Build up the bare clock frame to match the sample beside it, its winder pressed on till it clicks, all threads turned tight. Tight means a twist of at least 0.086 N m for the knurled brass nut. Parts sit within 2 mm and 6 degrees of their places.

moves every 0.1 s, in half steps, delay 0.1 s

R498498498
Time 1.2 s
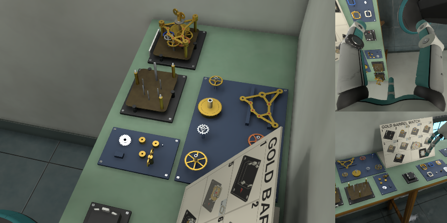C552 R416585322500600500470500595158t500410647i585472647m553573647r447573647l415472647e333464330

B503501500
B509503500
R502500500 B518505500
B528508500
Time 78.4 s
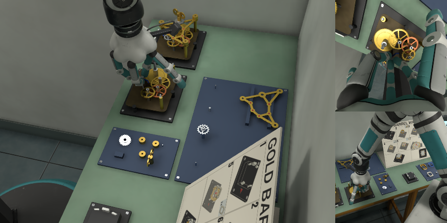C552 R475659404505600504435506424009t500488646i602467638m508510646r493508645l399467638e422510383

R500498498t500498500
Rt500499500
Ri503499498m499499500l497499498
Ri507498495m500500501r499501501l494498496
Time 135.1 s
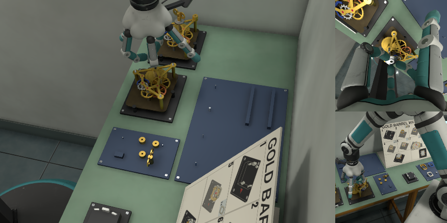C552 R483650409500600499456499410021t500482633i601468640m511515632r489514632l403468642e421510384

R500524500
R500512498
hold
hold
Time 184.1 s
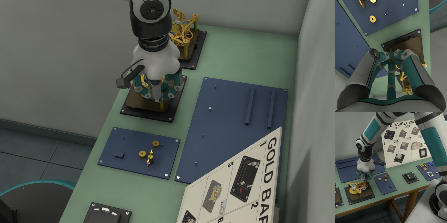C552 R487656387500600500523500597010t500488645i511496644m508510644r493512645l487496645e427512375

R498500498500604500500t500509495i487505492r508485490
R498500498500604500500m490490491
R498500498500604500500
R498500498500604500500
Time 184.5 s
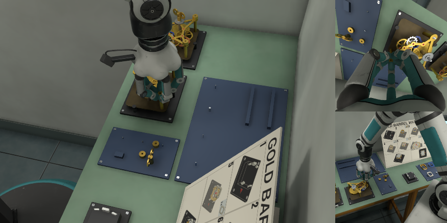C552 R487656387500600500585500553010t500488645i511496644m508509644r493512645l487496645e427512375

R498500496500606500500
R498500496500606500500
R498500496500604500500
R496500496500604498500
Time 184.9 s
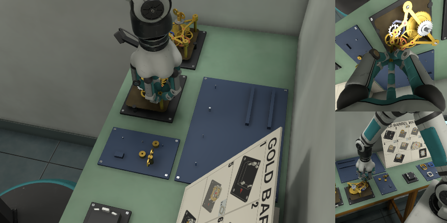C552 R487656387500600500597500477010t500488645i511496645m508510644r493511645l488496645e427512375

R496500496500604498500
R496500496502604500500i487506491m489490491r507485489l515505490
R496500496502606500500
R496500496500606500500
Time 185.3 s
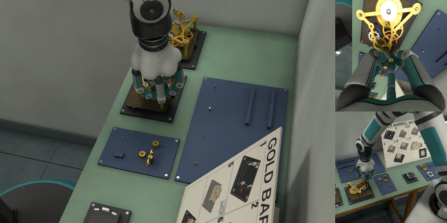C552 R488656387500600500552500414009t500488645i511496645m508510644r493511644l488495645e427512375

R496500496500604500500
R496500496500604500500
R496500496500604500500
R496500498500604500500i487507491r506486491l514506491
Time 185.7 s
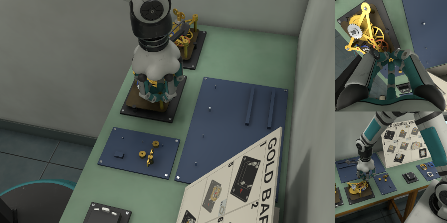C552 R488656387500600500476500403009t500488645i512496645m508510644r493511644l488495645e427512375

R496500498500606500500
R494498498500606500500
R494498498500602500500
R496500498500568500500
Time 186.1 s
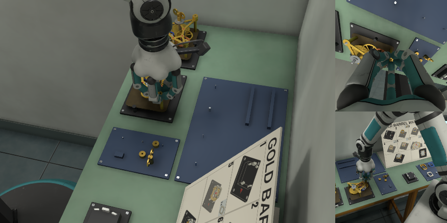C552 R488656387500600500414500449009t500487645i512496645m508510644r493511644l488495645e426512375

R496500498500528500500m491489492l514507490
hold
hold
Rt501508495i488506492m492491493r505488492l513505492
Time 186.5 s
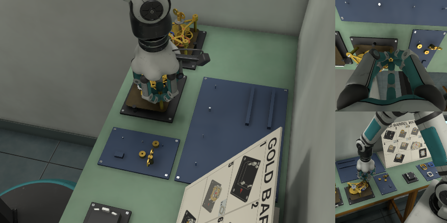C552 R488656386501600500408500460010t500487645i512496645m508509644r493511644l488495645e426512375

Rt500503498i495502497m496496497r502495497l506502497
R496498498500496500500t500499500i500499500m500501500r500501500l500500501
R496498498500464500500l499500500
R496498498500422502500i501500500m500501500r499500500
R496498498500398502500t500500499r499500499l499501499
R498498500500394500500t500499501i502500501m502504502r497503502l498501501
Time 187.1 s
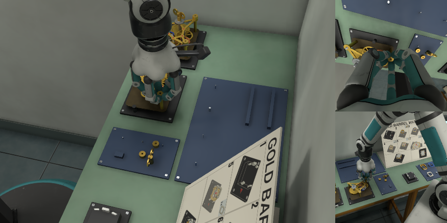C552 R487656386500600500438500422013t500484646i514495646m509511644r492512644l486494645e426512375

R498498500500396500500m500501502r500500502
R498498498500396500500t500499501m499499502l498500501
R498498498500418500500m498497501r502497501
R492500497500460502500t500505498i495501498m498497498r502497498l505502498
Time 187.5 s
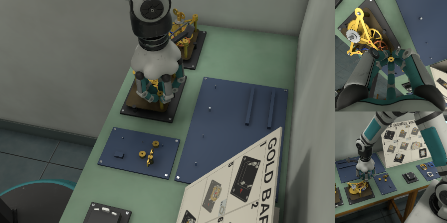C552 R488655387501600500499500400016t500482647i516495646m509512647r491513647l484495647e426512375

Rt500511495i488504494m494492493r506491493l513504493
Rt500515491i483506489m491488489r510486488l519507488
Rt500515491r511485488l519507488
Rm492490492r510485489
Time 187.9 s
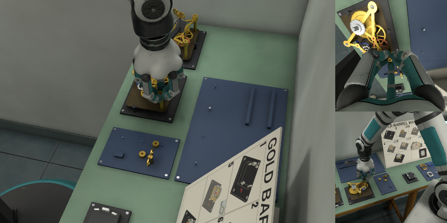C552 R488655387501600500509500400010t500486646i509497643m507508644r492512646l485494646e426512375

R492498497500510502500t500510494i486505491m490490491l516506490
R492500497500548500500r508486491
R492500495500586500500m489490491
R492500497502604502500r507486491l515506491
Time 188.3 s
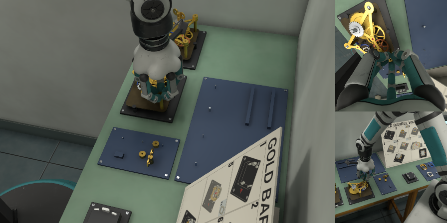C552 R488656387501600500486500401009t500488645i510496644m509507644r494512645l487495645e426512375

R494500498502606502500
R494500498500606500500i485507490m487491491l515504491
R492500497500604500500
R492500499500574502500i486508490m486494492r504485491l517500490
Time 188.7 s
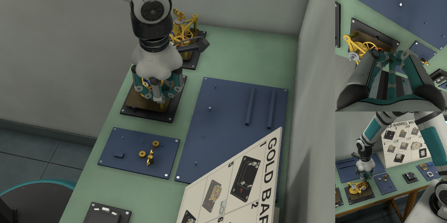C552 R488656386501600500421501439009t500488645i510495644m510505643r496513645l486497646e426512375

R494500500500532502500
Rt501510495i487510490m485495492r503485492l518499490
hold
Rt501509495i488507491m488495493r502487493l515501491
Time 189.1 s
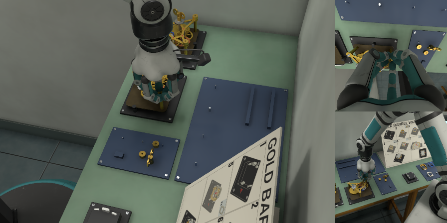C552 R488656386500600500409500459008t500487645i510495644m509506643r496512645l486497646e427512375

Rt500504498i495503497m495498498r501495498l507500497
Rt500500499i500499500m501499500r500501500l500501500
Rm501500500
Rt500500499i500500499l499500500
Rt500500499i500500499m499501499r499501499
Rr499501500l499499500
Rm499501500l498499500
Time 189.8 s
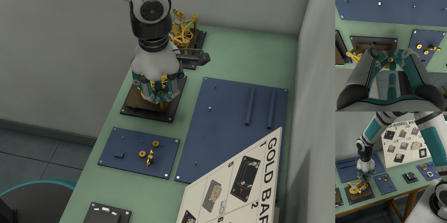C552 R487656386500600500409500459013t500485645i512494644m511507644r495514645l485497646e427512375

Rm499501499
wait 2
R498496500t500497500i502500499m501503500r498502500l496499500
R498494500m502503500l495498500
Rt500497500i502500499l497499500
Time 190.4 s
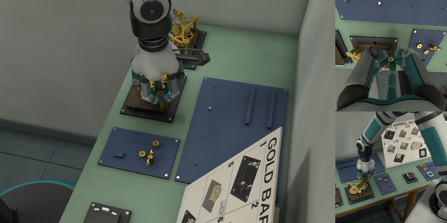C552 R487655386500600500409500459017t500482645i514493644m511510643r494516645l481495645e426512375

Rt500499500i501500500m501500500l499500500
R498498498m500499501
Rt500499501i503500502m500503502r497501501l500499501
R498498498500494500500t500496501i506499502m501507502r494503501l498498501
R498498498500456500500t500495501i507499502m502508502r494503501
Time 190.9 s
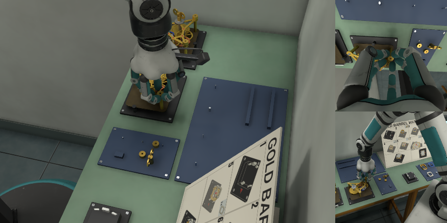C552 R487655386500600500411500454025t500479646i518493645m513514645r489518646l479494646e426512375

R500498498500416500500t500497501i505500502m501505502r496502501
R500498500500400500500t500496501i505499502m502505502r497503501l497499501
R498498500500396500500i504499501
R498498498500394500500t500498500r498502500
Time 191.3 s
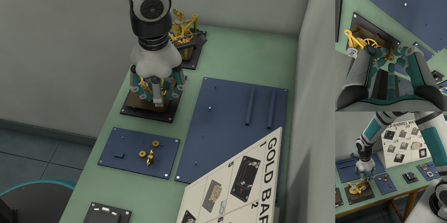C552 R487655387500600499458499409034t500475647i523492647m514520647r486520647l477493647e426512375

R498498498502396500500t500501500i501500500m500501500r499500500
R498500498502396500500t500501500i499500500
R498500498500396500500i499500500m499499500l501500500
R498498498500396500500t500502500i497501500m499498500r502498500l502500500
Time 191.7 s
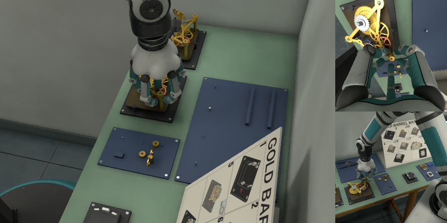C552 R487655387500600500535500406034t500475647i524492647m514520647r485521646l476493647e426512375

R498498498500396500500t500504498i495502498m497495498r503496498l506502497
R498498498500396500500t500503500i497501500m498497500r501498500l504501500
R500498498500394500500t500501500i499500500m499499500l501500500
R500498498500394500500t500503499i495502498m497496498r503496498l504501498
